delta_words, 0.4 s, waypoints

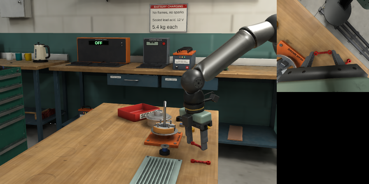R 203 378 942, 12 99 8, 53 0 -85, 61. Camera 406, 0 21 98, 100 0 0

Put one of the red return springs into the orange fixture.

R left 18 up 41 away 22 ccw 35 close 10
